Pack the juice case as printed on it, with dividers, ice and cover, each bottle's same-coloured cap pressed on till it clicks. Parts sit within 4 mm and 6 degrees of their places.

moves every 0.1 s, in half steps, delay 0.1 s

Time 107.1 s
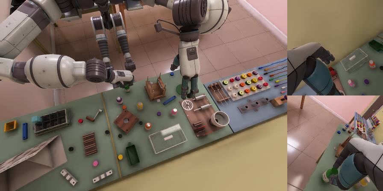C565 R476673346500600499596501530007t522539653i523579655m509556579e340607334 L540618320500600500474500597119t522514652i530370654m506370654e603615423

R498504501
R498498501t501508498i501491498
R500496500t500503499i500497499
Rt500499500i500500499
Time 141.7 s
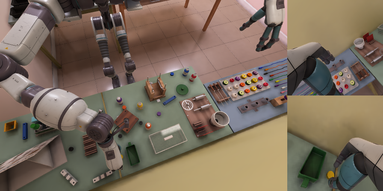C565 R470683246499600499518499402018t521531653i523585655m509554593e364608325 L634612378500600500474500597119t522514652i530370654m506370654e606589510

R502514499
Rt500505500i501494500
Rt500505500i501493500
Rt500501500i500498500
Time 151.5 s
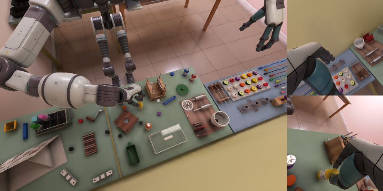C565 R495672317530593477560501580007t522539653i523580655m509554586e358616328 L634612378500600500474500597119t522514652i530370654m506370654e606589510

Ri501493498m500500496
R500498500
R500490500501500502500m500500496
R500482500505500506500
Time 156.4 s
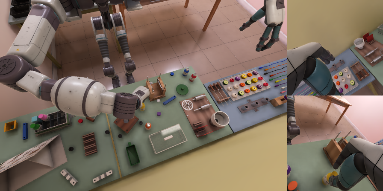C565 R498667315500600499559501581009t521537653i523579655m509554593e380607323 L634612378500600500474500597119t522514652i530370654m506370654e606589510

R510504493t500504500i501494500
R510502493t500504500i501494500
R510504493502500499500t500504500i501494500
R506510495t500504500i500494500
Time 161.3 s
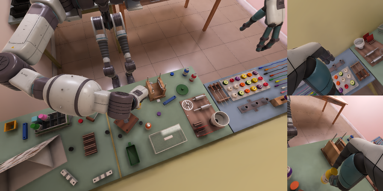C565 R493659313500600499565501576008t521537653i524577655m509555585e374603323 L634612378500600500474500597119t522514652i530370654m506370654e606589510

R396476480500530500500i502489497m500500496e385486529
R394488481502532499500e386490537
R391496480503532500500e387494543
R391498480501530502500m500501498e389496549
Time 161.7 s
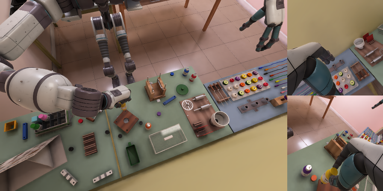C565 R472653309500600499580501560008t521537653i524577655m509555580e349600330 L634612378500600500474500597119t522514652i530370654m506370654e606589510

R393502479500530500500e399498552
R395500478500532500500e401498558 Le500504500
R393500479501532502500e408498560
R393502482501530502500e410502563
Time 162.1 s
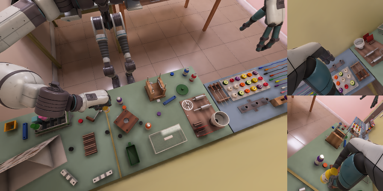C565 R449653304500600499592500540008t521537653i524577655m509556579e327599341 L634612378500600500474500597119t522514652i530370654m506370654e606589510

R394498481500530500500e415496567
R393502479501532502500e422498567
R395494478500532500500e428496570 Le500496500
R394502481501532502500e430502574
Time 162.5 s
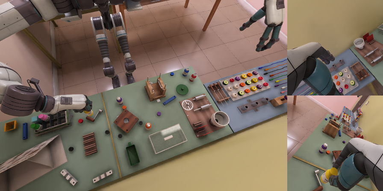C565 R426653300500600499598500517008t521537653i524577655m509556579e308598355 L634612378500600500474500597119t522514652i530370654m506370654e606590509

R393498479500532500500e436500574
R393502482501530502500e442502573
R394500481498530501500e449502569
R396500480498532501500e454502569
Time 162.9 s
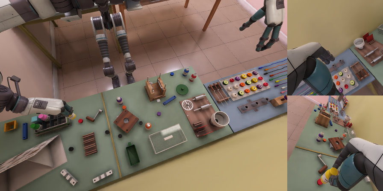C565 R402653296500600500600500494008t521537653i524577655m509556579e295599371 L634612378500600500474500597119t522514652i530370654m506370654e606589510

R393502479501532502500e456504569
R394506481501530502500e461502566
R396516480498530501500
R404526481498528501500
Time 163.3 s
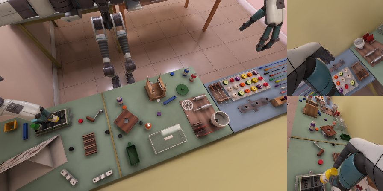C565 R379654292499600500596500471008t521537653i524576655m509556579e286600385 L634612378500600500474500597119t522514652i530370654m506370654e606589510

R429536488501520502500
R457538492501512502500
R482526496498506501500t502511497
hold
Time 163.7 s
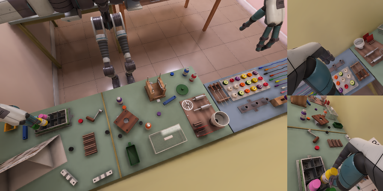C565 R364661289499600500590501456008t521537653i524576655m509556578e281601393 L634612378500600500474500597119t522514652i530370654m506370654e606589510

hold
hold
hold
R500514497500500497500
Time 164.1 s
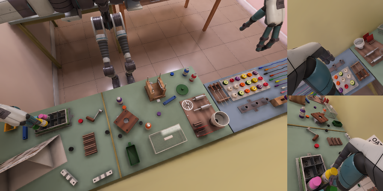C565 R363662289499600499589501455008t522537653i524577655m509556578e281601394 L634612378500600500474500597119t522514652i530370654m506370654e606589510

R499530496499500496500
R499544498499500496500
R498544501
R498534501
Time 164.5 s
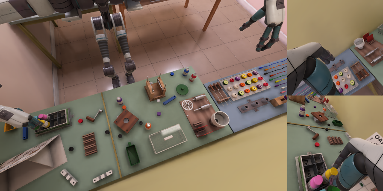C565 R363667289501600499590499455008t522537653i524577655m509556578e281602394 L634612378500600500474500597119t522514652i530370654m506370654e606589510

R500518500
hold
R500502500
R500500500
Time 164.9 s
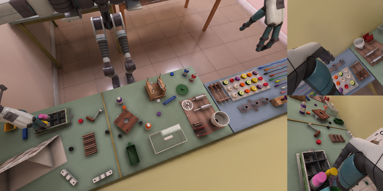C565 R363672289502600499590498456008t522537653i524577655m509556578e281603393 L634612378500600500474500597119t522514652i530370654m506370654e606589510

hold
Rt501508499i501492498
Rt500503499i500497499
R500498500t500499500i500501500
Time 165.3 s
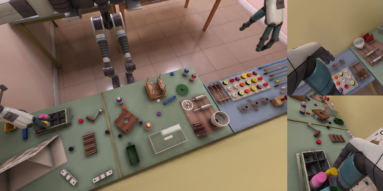C565 R363672289501600499590498455008t522537653i524577655m509556578e281603393 L634612378500600500474500597119t522514652i530370654m506370654e606589510

hold
R500498500t500499500i500501500
hold
Rt501497500i500503500
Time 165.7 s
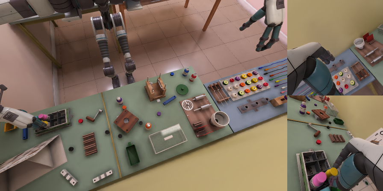C565 R363672289501600499590498455011t521535653i524579655m509556578e281603394 L634612378500600500474500597119t522514652i530370654m506370654e606589510

hold
Rt500498500
Ri499502500m500499506
Ri499502500m500500507
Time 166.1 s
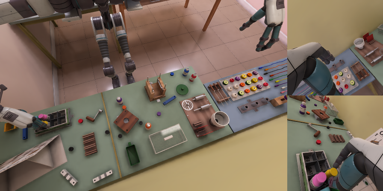C565 R363672289502600499590498455015t522533653i524582655m509556579e281603394 L634612378500600500474500597119t522514652i530370654m506370654e606589510

R500496500m500501509
R503472500m500500503
R511446502500498500500t500499501i500502500m500500503
R541438505500494500500m500500503
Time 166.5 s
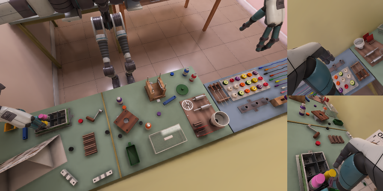C565 R363668289502600499590498455016t522532653i523584655m509555587e281602394 L634612378500600500474500597119t522514652i530370654m506370654e606589510

R574448506500490500500t500499500
R598470508501488502500m500500503e524488448
R609488510501486502500
R613496512500486500500m500500502
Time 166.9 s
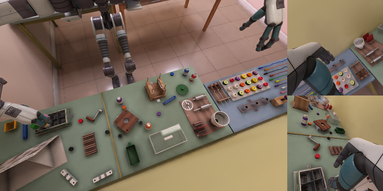C565 R380659290501600499593499462018t522531653i523585655m509555590e284601387 L634612378500600500474500597119t522514652i530370654m506370654e606589510

R614502513500486500500m500499502
R614500513500484500500
R614500511500484500500e550494429
R614500511499486498500e552490432
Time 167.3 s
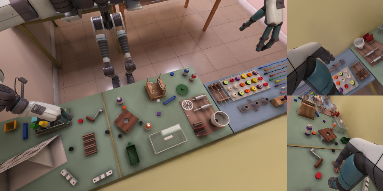C565 R404659293500600499596499473018t522531653i523585655m509554593e293601373 L634612378500600500474500597119t522514652i530370654m506370654e606589510

R613498512499486498500e556496434
R612500515500484500500e565498430
R613502512500484500500e568498430
R614502511500486500500e572498432
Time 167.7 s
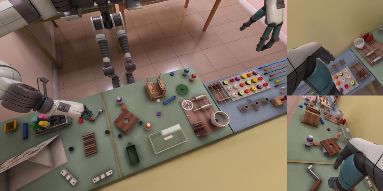C565 R429659295500600499599500484018t522531653i523585655m509554593e305599358 L634612378500600500474500597119t522514652i530370654m506370654e606588510

R614500511499486498500e579498435
R613498512499486498500e580498439
R611500513499486498500e588500441
R612500515500486500500e590502444
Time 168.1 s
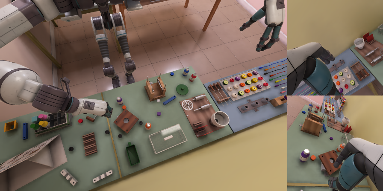C565 R453659298500600499600500494018t522531653i523585655m509554593e322599344 L634612378500600500474500597119t522514652i530370654m506370654e606589510

R614498511500486500500e591500448
R613502512500484500500e596502452
R613498512499484498500e600500457
R614498513499486498500e603502462
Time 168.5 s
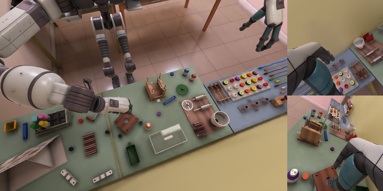C565 R477659300500600500600500506018t522531653i523585655m509554593e343599332 L634612378500600500474500597119t522514652i530370654m506370654e606589509

R613502512499486498500e602504467
R613504512499486498500e606508472
R611512513500486500500e609512477
R608526512500486500500e609520482
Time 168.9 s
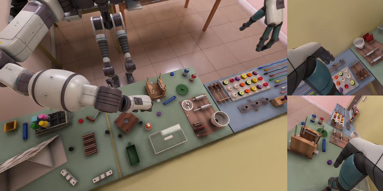C565 R502659303500600500599500516018t522531653i523585655m509554593e365599325 L634612378500600500474500597119t522514652i530370654m506370654e606589510

R601542510499488498500e603528489
R585566507499490498500e588540495
R564582506499492498500e567550500
R535586504e541550502
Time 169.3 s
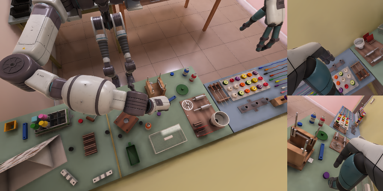C565 R522670305499600501597500525018t522531653i523585655m509554593e388605322 L634612378500600500474500597119t522514652i530370654m506370654e606589510

R516570501499498498500e520538503
R502540499e504522502
R498514501e498508501
Re497500500
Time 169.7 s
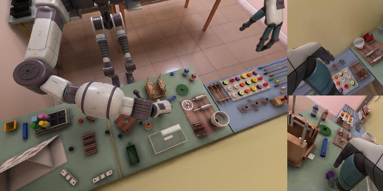C565 R525682305500600500596500527018t522531653i523585655m509554593e394613323 L634612378500600500474500597119t522514652i530370654m506370654e606589509

hold
R500504500
R500520500
R501536502498500501500
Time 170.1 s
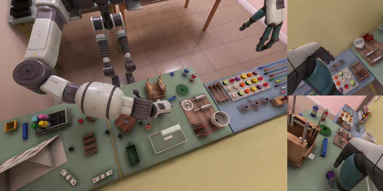C565 R525683305500600500596500527018t522531653i523585655m509554593e394614323 L634612378500600500474500597119t522514652i530370654m506370654e606589510

R501530502
R502512499t500501500i500497500
Rt500504500i500495500
R499504498i500494500
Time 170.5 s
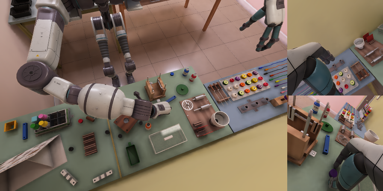C565 R526688305500600499596500527017t522532653i523584655m509554593e395616323 L634612378500600500474500597119t522514652i530370654m506370654e606589510

Rt500504500i501494500
Rt500504500i501493500
Ri501493500
Rt499500500i500495499
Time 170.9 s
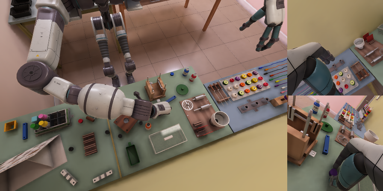C565 R526688305500600499596500527010t522536653i523579656m509554593e395617323 L634612378500600500474500597119t522514652i530370654m506370654e606589510

Rt500502499i501495498
R497502500t500506498i501492497m500500496
R496478501t501508498
R493448500500502500500m500499496e488466497
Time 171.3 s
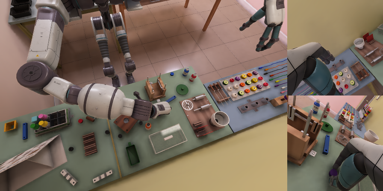C565 R525688305500600500596501527009t521536653i524576655m509554591e394617323 L634612378500600500474500597119t522514652i530370654m506370654e606589509

R480420507500508500500m500500496e471446494
R462412513500514500500m500500496e449438495
R440420519500520500500m500500496e423438499
R423436524500526500500i501494499m500500496e403440506
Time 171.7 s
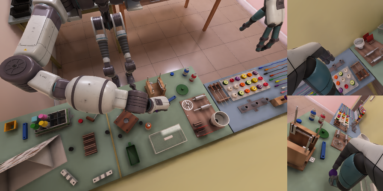C565 R520671307500600499598500519009t521536653i524576655m509554586e388607322 L634612378500600500474500597119t522514652i530370654m506370654e606589509

R407458529500530500500e393448514
R401476530503534500500m500500496e391454520
R399488532503534500500
R400498533501534502500m500501497
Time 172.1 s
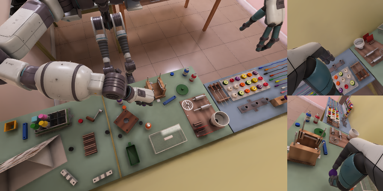C565 R500663313500600499600500496008t521536653i524577655m509554581e366595325 L634612378500600500474500597119t522514652i530370654m506370654e606589510

R400502533500536500500
R399504532500536500500e398488540
R402508532503534500500e409496542
R410514529503532500500e416504541
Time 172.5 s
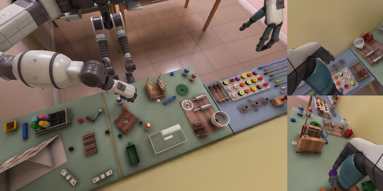C565 R479663320500600498595499470009t521536653i524577655m509555579e343592333 L634612378500600500474500597119t522514652i530370654m506370654e606589510

R431522521501524502500
R456526515501514502500
R480516507501506502500
hold
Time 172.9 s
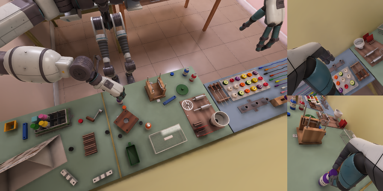C565 R465667324501600499590499456009t521536653i524577655m509555579e329594340 L634612378500600500474500597119t522514652i530370654m506370654e606589510

R502500499500500503500
hold
R500500500
R500502500t502508498i501493498
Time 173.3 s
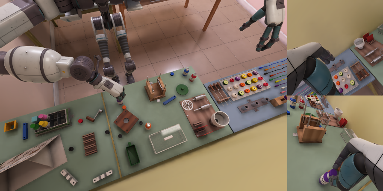C565 R465668324500600499590500455009t521536653i524577655m509555579e329594340 L634612378500600500474500597119t522514652i530370654m506370654e606589510

R500508500t502512497i501489497
R500514500
R501518502t502513497i502488496
R501516502t499504499i501495498
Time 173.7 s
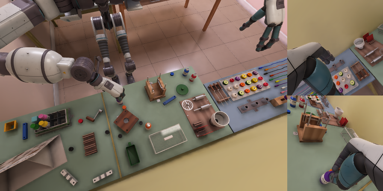C565 R465670324499600499590500456000t523545651i525568653m509555579e329595340 L634612378500600500474500597119t522514652i530370654m506370654e606589510

R500514500t499499501i500501500m500500502
Rt499491502i498510502m500500505
Rt500486502i498516502m499499512
Rt500486502i498516502
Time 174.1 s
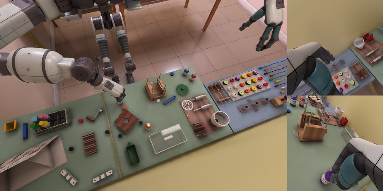C565 R465670325499600499590500455002t522541652i524574654m509555583e329596339 L634612378500600500474500597119t522514652i530370654m506370654e606589510

Rt500489502i499509501
R500500500t499492501m500500503
R500488500m500500502
R500478500t500506500i500497500
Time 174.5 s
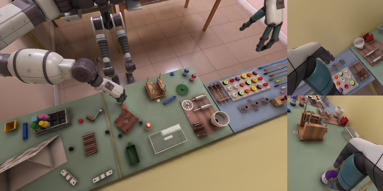C565 R465671324499600499590500456021t521528654i523586655m508554592e329596339 L634612378500600500474500597119t522514652i530370654m506370654e606589510

R500480500t500509500i500493500
R499490498t500513500
R499498498t500506500i501493500
Rt500505500i501495500
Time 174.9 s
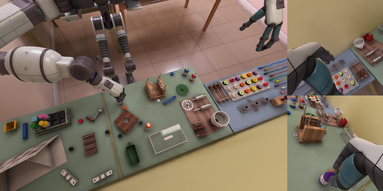C565 R465668324499600499590500456009t521537654i523580655m508554593e328595340 L634612378500600500474500597119t522514652i530370654m506370654e606589510

R500502500t501503499i501495499
R500504500t501507498i501492498m500500497
R500504500t500501500i500499500m501500500
R500504500m500500501
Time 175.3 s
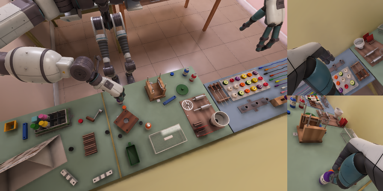C565 R465668324499600499590500456000t522543653i524572654m508554591e328595340 L634612378500600500474500597119t522514652i530370654m506370654e606589510

R500510500t499498501
R500518500e502506499
R500524500i500501500e503506498
R500526500
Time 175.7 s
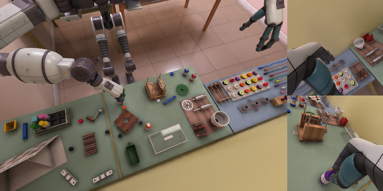C565 R465670324500600499590500456002t521542653i524574655m508554593e329596340 L634612378500600500474500597119t522514652i530370654m506370654e606589510

R500526500
hold
Rt502497501
Ri500498499
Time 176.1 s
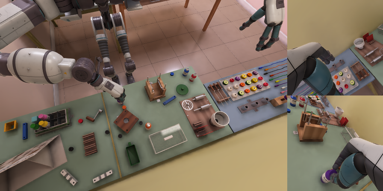C565 R465671324499600499590500456001t520544652i524577655m508554593e329596339 L634612378500600500474500597119t522514652i530370654m506370654e606589510

Rt502496501i500497499
hold
R497526500t502497501
R497528500t502502500i501493498m500500498
R497530500m500499496
Rt502502500
Rm500500496
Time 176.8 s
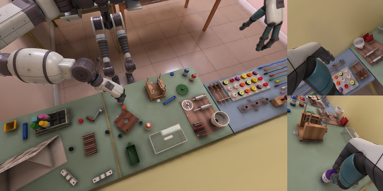C565 R465671324499600498590500456001t520544652i524576655m508554592e329596339 L634612378500600500474500597119t522514652i530370654m506370654e606589509

hold
Rm500500497
R497532500
R499536498
hold
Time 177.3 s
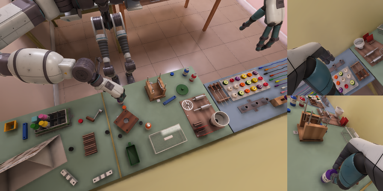C565 R465671324499600498590500456001t520544651i524577655m508554587e329596339 L634612378500600500474500597119t522514652i530370654m506370654e606589509

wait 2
R497540500
R497542500
hold
R498542497
